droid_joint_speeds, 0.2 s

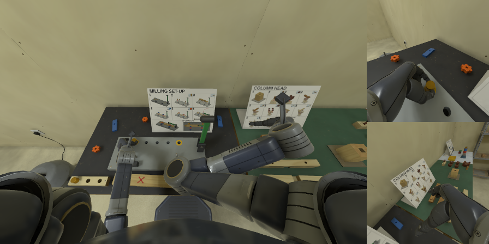R joints -58 53 89 140 -36 -74 22, 400 -340 302, 63 11 -77, 17 -98 0, 96, tips 15 -12 123, 21 106 124, 4 106 125, -13 107 122, -28 104 102. L joints 0 -14 9 98 -26 -40 88, 451 311 28, 55 -21 -81, -35 -94 0, 12, tips 15 -26 124, 16 -63 126, 7 -45 63, -10 -43 56, -22 -41 51. Torso joints 714. Base. Head 0 54. Camera 105 1 715, 58 0 -81, 0 -100 0

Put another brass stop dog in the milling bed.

[0.00, 0.00, 0.00, 0.00, 0.00, 0.00, 0.00, 0.00, 0.000, 0.000, 0.000, 0.000, 0.000, 0.000, 0.000, 0.000, 0.000, 0.000, 0.000, 0.000, 0.000, 0.000, 0.000, 0.01, 0.01, -0.02, -0.12, -0.06, 0.10, 0.08, 1.00, 0.000, 0.000, 0.000, 0.000, 0.000, 0.000, 0.000, 0.000, 0.000, 0.000, 0.000, 0.000, 0.000, 0.000, 0.000, 0.000, 0.000, 0.000, 0.00, 0.00, 0.00]
